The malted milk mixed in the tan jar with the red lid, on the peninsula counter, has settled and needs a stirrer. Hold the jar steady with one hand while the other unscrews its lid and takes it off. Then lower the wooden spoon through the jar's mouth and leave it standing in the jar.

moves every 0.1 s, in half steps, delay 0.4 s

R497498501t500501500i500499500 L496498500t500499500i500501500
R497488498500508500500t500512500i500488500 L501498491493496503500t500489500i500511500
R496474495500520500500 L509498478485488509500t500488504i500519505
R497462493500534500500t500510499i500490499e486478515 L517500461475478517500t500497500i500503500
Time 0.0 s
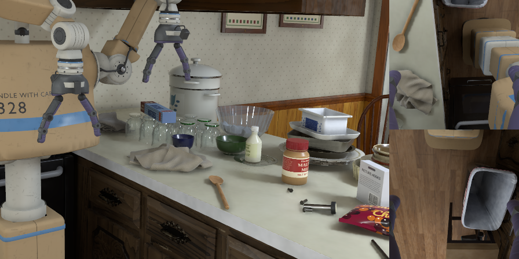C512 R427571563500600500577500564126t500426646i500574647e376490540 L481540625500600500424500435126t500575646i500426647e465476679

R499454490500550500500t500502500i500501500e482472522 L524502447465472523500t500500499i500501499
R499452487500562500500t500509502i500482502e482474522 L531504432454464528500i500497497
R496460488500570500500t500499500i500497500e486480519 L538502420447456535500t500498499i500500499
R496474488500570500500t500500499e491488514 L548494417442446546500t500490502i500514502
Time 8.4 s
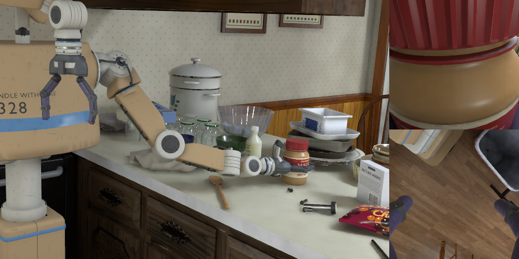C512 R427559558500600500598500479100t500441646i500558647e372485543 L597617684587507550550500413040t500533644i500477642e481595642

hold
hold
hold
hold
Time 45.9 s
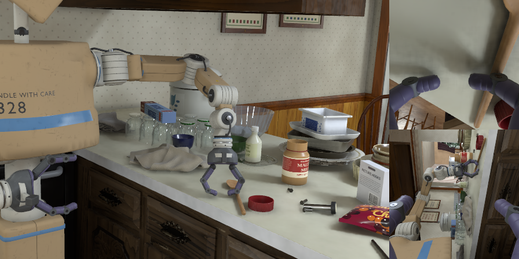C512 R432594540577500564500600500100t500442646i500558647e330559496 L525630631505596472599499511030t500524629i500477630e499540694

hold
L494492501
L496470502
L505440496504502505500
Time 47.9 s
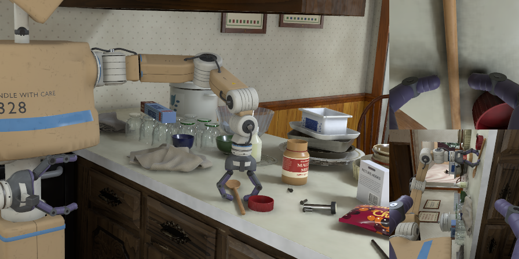C512 R432594539577500564500600500100t500442646i500558647e330559496 L537632626500600500600500506029t500523630i500477630e509537665

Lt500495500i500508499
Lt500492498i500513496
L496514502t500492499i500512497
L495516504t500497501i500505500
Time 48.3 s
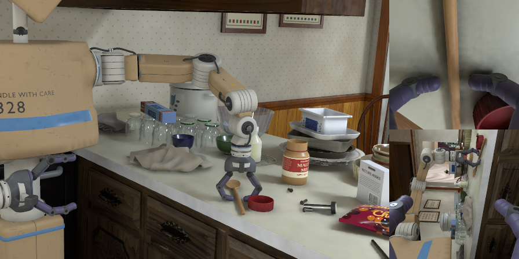C512 R432594539577500564500600500100t500442646i500558647e330559496 L537632625500600500600500506028t500523628i500478628e509538664

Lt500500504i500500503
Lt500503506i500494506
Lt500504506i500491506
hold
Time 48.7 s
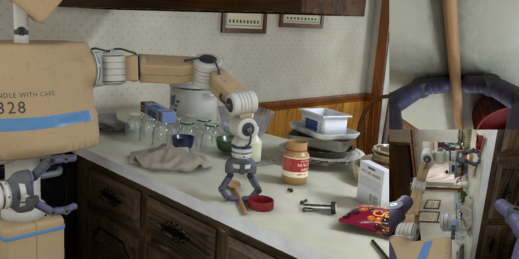C512 R432594539577500564500600500100t500442646i500558647e330559496 L538633625501600499600499506009t500515624i500490624e509538664

Li500492506
L494518506
L494522506t500503505i500494505
hold
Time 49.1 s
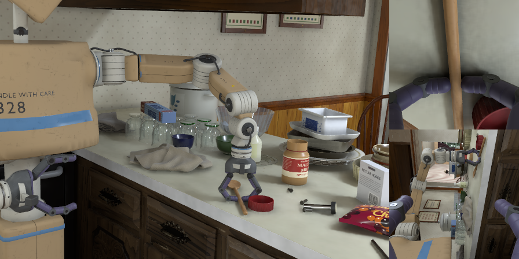C512 R432594539577500564500600500100t500442646i500558647e330559496 L538633625501600499600499506010t500515624i500489625e509538664

hold
hold
Lt500499504i500499504
Lt500495502i500507501
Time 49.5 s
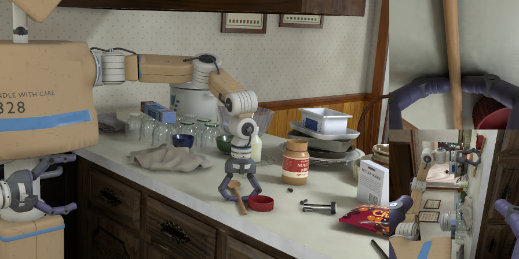C512 R432594539577500564500600500100t500442646i500558647e330559496 L537633625501600499600499506010t500515624i500488624e509538664

Lt500490499i500514496
Lt500490498i500515494
Lt500490499i500515495
hold
L497512505
L497500505
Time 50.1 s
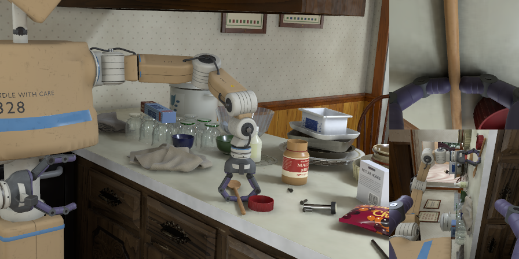C512 R432594539577500564500600500100t500442646i500558647e330559496 L537633625500600499600500506006t500512624i500490624e509538664

L497488505499498497500t500490497i500516493
L496474507498494492500
L497458508492488483500t500487494i500519489
L497444508485480474500
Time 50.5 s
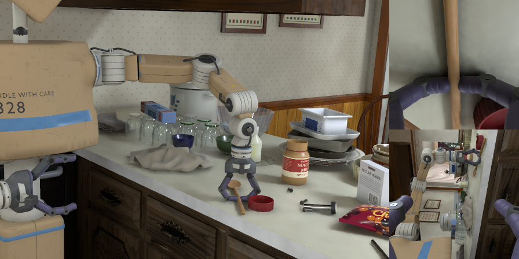C512 R432594539577500564500600500100t500442646i500558647e330559496 L537633625500600499600500506005t500511625i500490625e509538664

L499430509479472466500
L503418514473464460500t500487492i500521487
L512410519468462456500
L517404525464462456500
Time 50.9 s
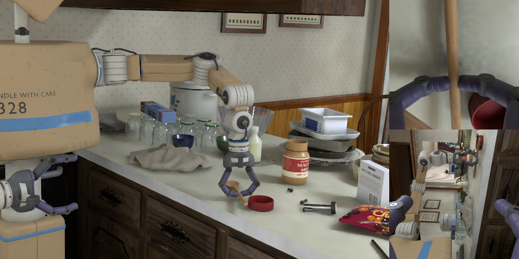C512 R432594540577500564500600500100t500442646i500558647e330559496 L538626626512599495598489515005t500511628i500489628e507536674

L522402528461464457500
L528402534458466457500
L535402538453468458500e434548579
L537404542452472460500e423564577
